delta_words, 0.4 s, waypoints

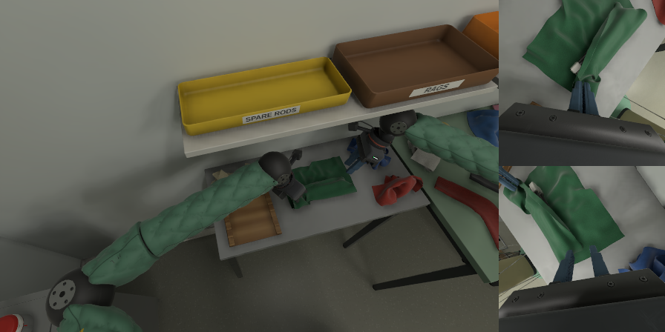R 325 689 418, -35 93 -14, 16 21 96, 30. L 133 704 324, 40 91 8, 62 -21 -76, 2. Base. Camera 748, -2 85 52, 100 3 0

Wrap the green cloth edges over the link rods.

R right 0 L left 3 down 2 away 2 cw 1 close 2 B500500500
